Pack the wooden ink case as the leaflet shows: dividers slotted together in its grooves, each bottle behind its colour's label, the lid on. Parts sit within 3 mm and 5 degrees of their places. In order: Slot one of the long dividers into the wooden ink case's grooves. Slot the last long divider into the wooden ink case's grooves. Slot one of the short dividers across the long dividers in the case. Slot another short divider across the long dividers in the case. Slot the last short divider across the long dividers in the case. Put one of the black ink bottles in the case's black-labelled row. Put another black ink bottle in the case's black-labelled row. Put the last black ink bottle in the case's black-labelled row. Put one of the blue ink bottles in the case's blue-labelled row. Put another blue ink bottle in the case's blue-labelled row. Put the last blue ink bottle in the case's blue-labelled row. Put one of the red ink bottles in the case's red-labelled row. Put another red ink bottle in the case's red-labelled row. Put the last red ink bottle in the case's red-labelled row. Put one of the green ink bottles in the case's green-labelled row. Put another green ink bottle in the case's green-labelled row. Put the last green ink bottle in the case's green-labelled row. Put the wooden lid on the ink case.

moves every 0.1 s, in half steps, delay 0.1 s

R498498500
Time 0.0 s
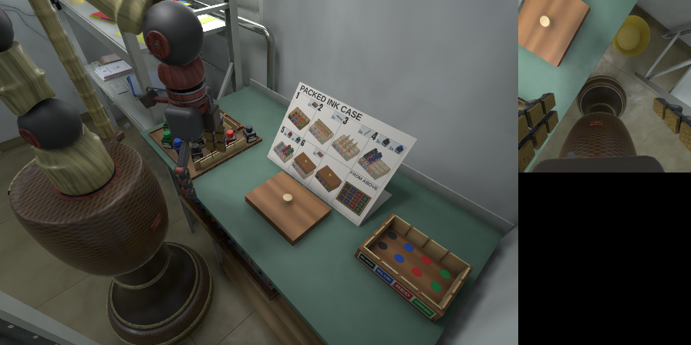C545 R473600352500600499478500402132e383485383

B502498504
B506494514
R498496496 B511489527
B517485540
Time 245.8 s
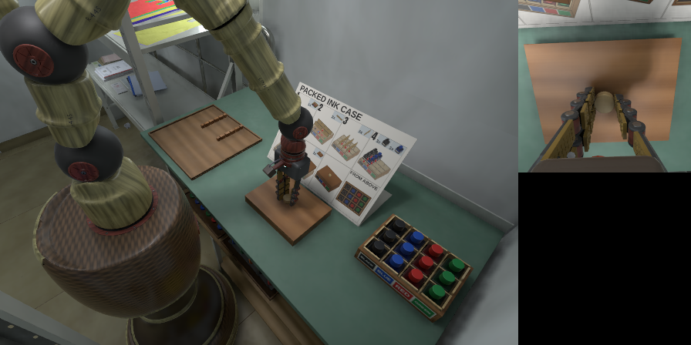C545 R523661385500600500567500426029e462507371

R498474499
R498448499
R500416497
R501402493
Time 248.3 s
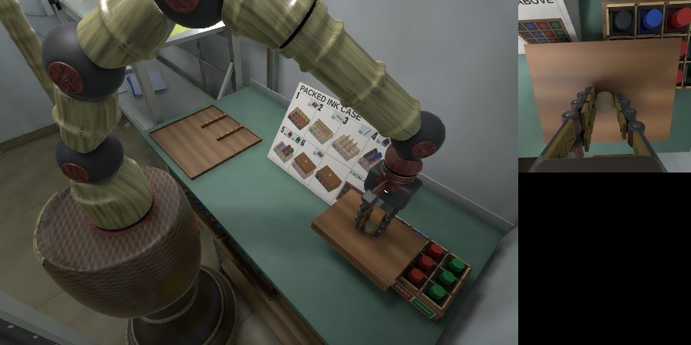C545 R570639345501600500566500425028e480514353

R495496506
hold
hold
R497494500
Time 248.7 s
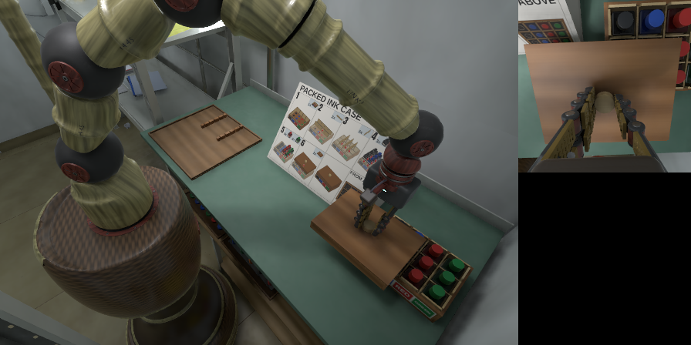C545 R570639345500600500566500425028e480514353

hold
R503494493
R518494481497500500500
R537494463
R557494448497500500500
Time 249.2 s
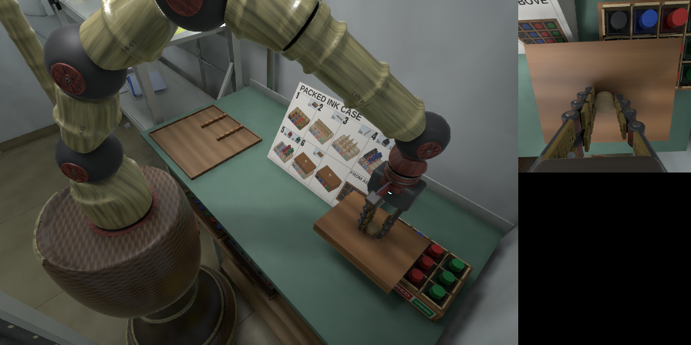C545 R574639341500600499566499425028e483517351

R571494444496500502500
R579496450494500501500
R583496474493500499500
R582496510494500498500
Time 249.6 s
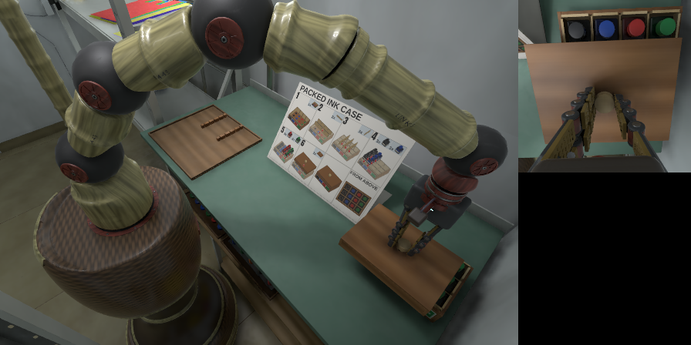C545 R591639331498600496566499425028e495529347

R569502533494498498500
R542514531
R518520519497500497500
R502514507
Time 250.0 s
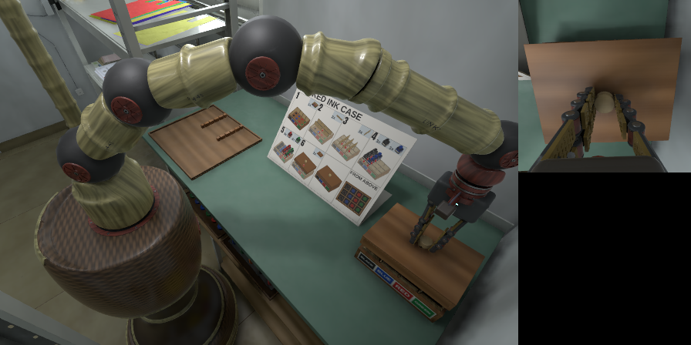C545 R602643336498600493566496425028e503539350

R497508500
R497508500
R497506500
R498502496
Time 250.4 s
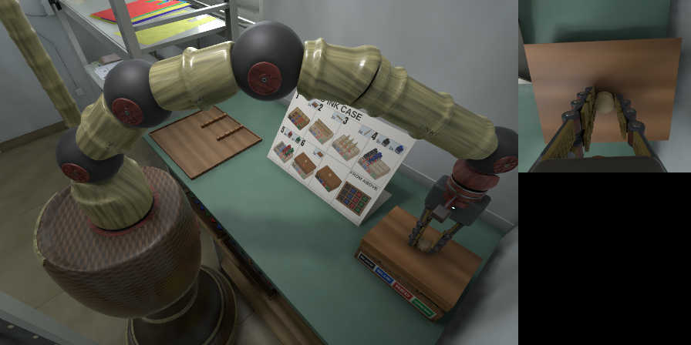C545 R602645336498600493566496425028e504540350

R497498495501500498500
R495498496504500498500
R495500496506500499500
R495504496506500499500
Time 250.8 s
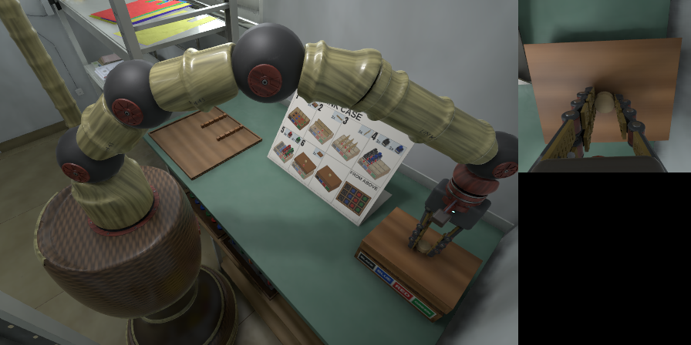C545 R602646335499600496566497425028e504540349

R496506499507500498500
R497506500
R496502502503500500500
hold
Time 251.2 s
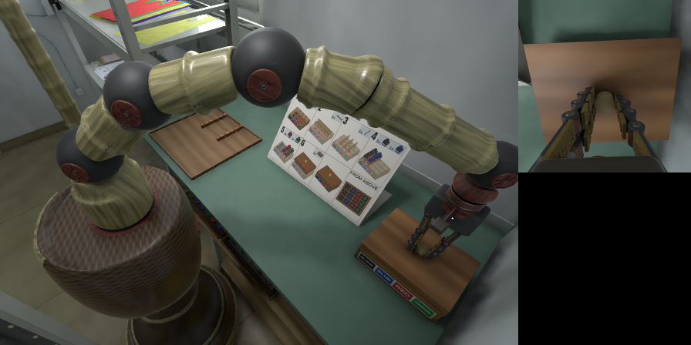C545 R602648335499600499566500425028e504541347

hold
R496498502501500498518
hold
R497498500500500500500
hold
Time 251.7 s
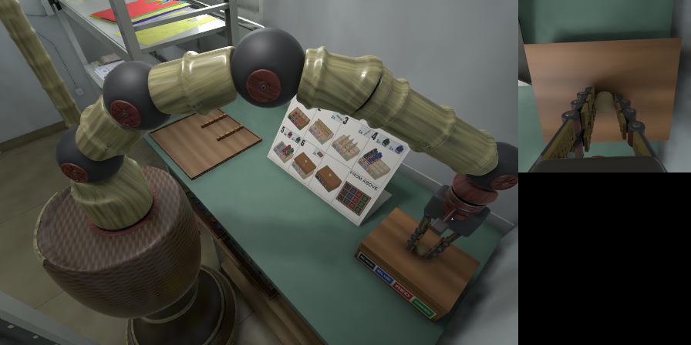C545 R602648335500600500566500425029e504541347

hold
hold
R496492502
R496474502
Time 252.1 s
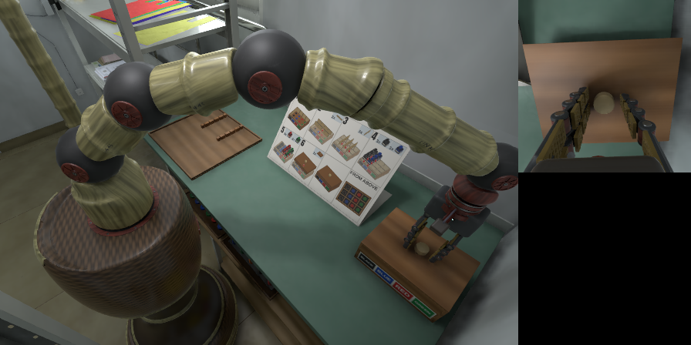C545 R602649335500600500566500425046e504541347

R496450502500500500540
R487422503500500500540
R472408503500500500540
R451406507500500500540
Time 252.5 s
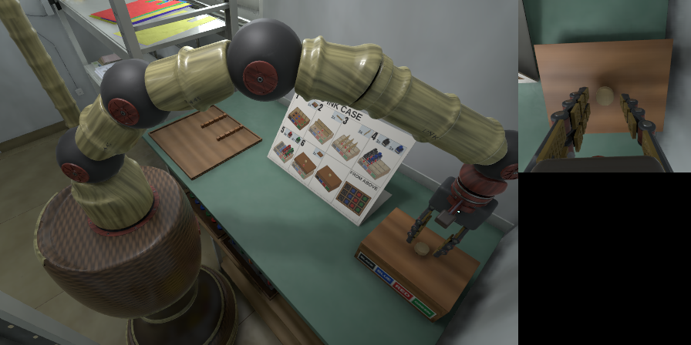C545 R601637335500600500566500425046e499533348

R432416507500500500540
R424424508500500500537
R424430508
R438444509
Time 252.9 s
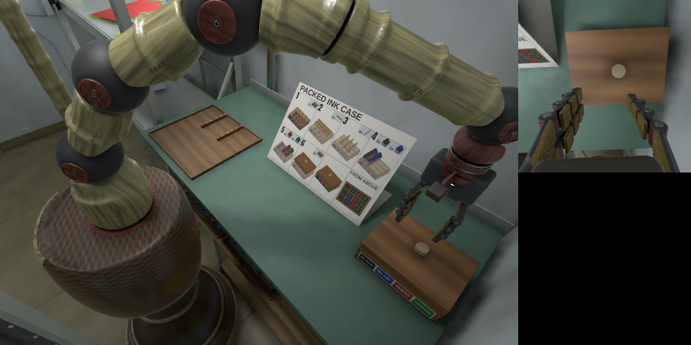C545 R587620336501600500566499425074e484516349

R457460506
R476480504
hold
hold
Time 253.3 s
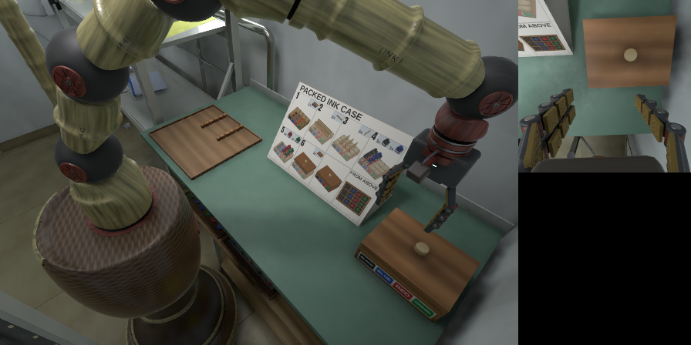C545 R580613337501600500566499425090e479511350

hold
hold
hold
R494494501
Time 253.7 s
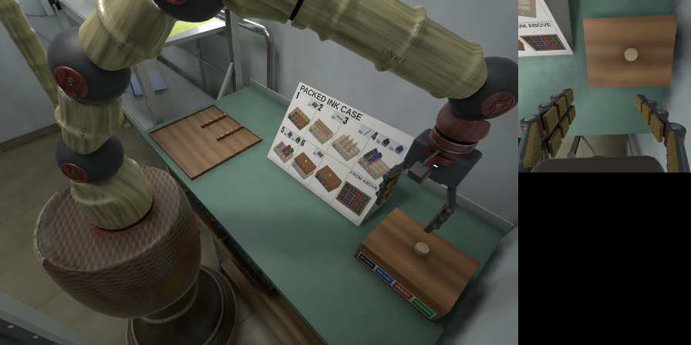C545 R580614337500600500566500425090e479511350

hold
hold
hold
hold
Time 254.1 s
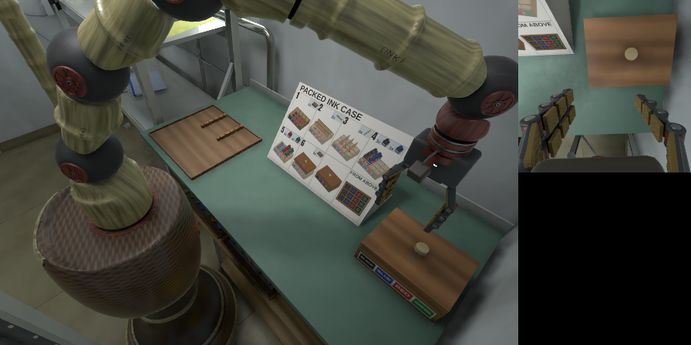C545 R579613337500600500566500425090e479511350

hold
hold
hold
hold
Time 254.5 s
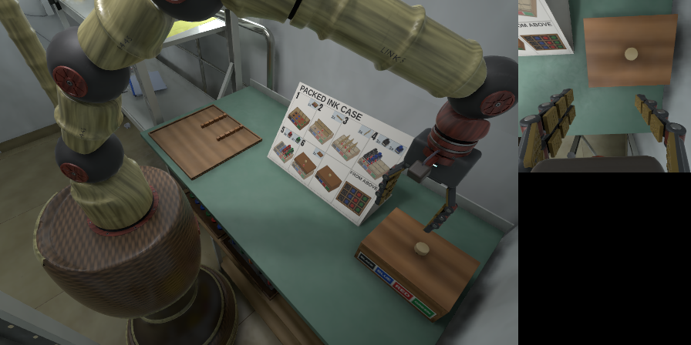C545 R579613337500600500566500425090e479511350

hold
hold
hold
hold
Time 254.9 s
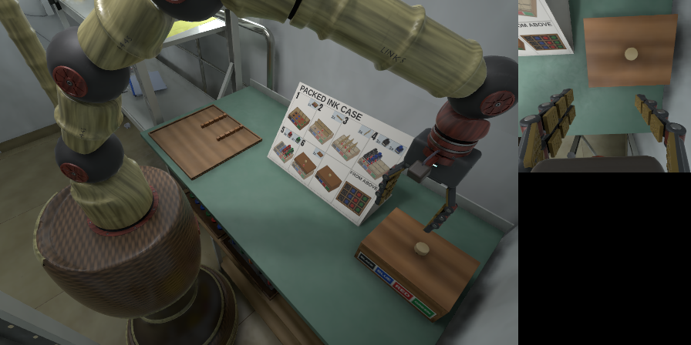C545 R579613337500600500566500425090e479511350

done
